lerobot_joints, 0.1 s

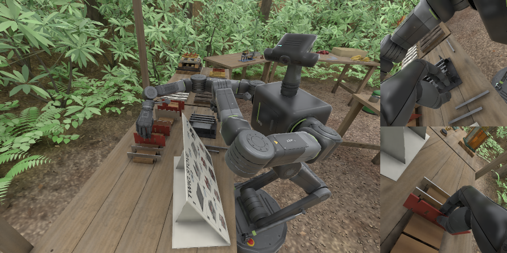R joints 96 32 -90 55 123 -64 -59, 642 -159 77, 2 6 -100, 28 96 7, 0, tips 15 39 124, 19 51 125, 4 51 125, -13 51 122, -28 51 109. L joints 108 17 -79 114 113 -60 -13, 288 -97 201, -1 -4 -100, 34 94 -4, 13, tips 15 -33 124, 23 -60 125, 6 -61 126, -10 -40 66, -22 -39 59. Torso joints 207. Base. Camera 577 596 644, -16 -81 -56, -98 18 4
{"right_j1.pos": 96.3, "right_j2.pos": 31.6, "right_j3.pos": -90.3, "right_j4.pos": 55.3, "right_j5.pos": 123.5, "right_j6.pos": -64.2, "right_j7.pos": -58.6, "right_grip.pos": 0, "right_thumb_x.pos": 15.5, "right_thumb_y.pos": 39.2, "right_thumb_z.pos": 123.7, "right_index_x.pos": 19.5, "right_index_y.pos": 51.1, "right_index_z.pos": 124.6, "right_middle_x.pos": 4.4, "right_middle_y.pos": 51.3, "right_middle_z.pos": 124.9, "right_ring_x.pos": -12.6, "right_ring_y.pos": 51.2, "right_ring_z.pos": 121.7, "right_little_x.pos": -28.0, "right_little_y.pos": 50.9, "right_little_z.pos": 109.3, "left_j1.pos": 108.2, "left_j2.pos": 17.4, "left_j3.pos": -79.4, "left_j4.pos": 113.5, "left_j5.pos": 113.3, "left_j6.pos": -59.9, "left_j7.pos": -13.3, "left_grip.pos": 13, "left_thumb_x.pos": 14.6, "left_thumb_y.pos": -33.1, "left_thumb_z.pos": 124.4, "left_index_x.pos": 23.2, "left_index_y.pos": -60.1, "left_index_z.pos": 125.1, "left_middle_x.pos": 5.8, "left_middle_y.pos": -61.2, "left_middle_z.pos": 125.7, "left_ring_x.pos": -10.0, "left_ring_y.pos": -40.0, "left_ring_z.pos": 65.6, "left_little_x.pos": -21.6, "left_little_y.pos": -39.3, "left_little_z.pos": 59.1, "t1.pos": 206.8, "forward.pos": 0.0, "left.pos": 0.0, "turn_left.pos": 0.0}

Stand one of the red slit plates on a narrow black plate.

{"right_j1.pos": 100.5, "right_j2.pos": 31.6, "right_j3.pos": -91.3, "right_j4.pos": 55.5, "right_j5.pos": 124.8, "right_j6.pos": -66.4, "right_j7.pos": -56.2, "right_grip.pos": 0, "right_thumb_x.pos": 19.5, "right_thumb_y.pos": 72.1, "right_thumb_z.pos": 106.7, "right_index_x.pos": 19.6, "right_index_y.pos": 34.5, "right_index_z.pos": 116.6, "right_middle_x.pos": 4.8, "right_middle_y.pos": 42.9, "right_middle_z.pos": 120.6, "right_ring_x.pos": -11.6, "right_ring_y.pos": 45.7, "right_ring_z.pos": 119.0, "right_little_x.pos": -26.3, "right_little_y.pos": 47.7, "right_little_z.pos": 108.0, "left_j1.pos": 108.3, "left_j2.pos": 17.5, "left_j3.pos": -79.4, "left_j4.pos": 113.6, "left_j5.pos": 113.3, "left_j6.pos": -59.9, "left_j7.pos": -13.2, "left_grip.pos": 13, "left_thumb_x.pos": 14.6, "left_thumb_y.pos": -33.0, "left_thumb_z.pos": 124.4, "left_index_x.pos": 23.2, "left_index_y.pos": -59.7, "left_index_z.pos": 125.1, "left_middle_x.pos": 5.7, "left_middle_y.pos": -60.8, "left_middle_z.pos": 125.8, "left_ring_x.pos": -10.0, "left_ring_y.pos": -40.1, "left_ring_z.pos": 65.7, "left_little_x.pos": -21.4, "left_little_y.pos": -39.4, "left_little_z.pos": 59.1, "t1.pos": 206.8, "forward.pos": 0.0, "left.pos": 0.0, "turn_left.pos": 0.0}
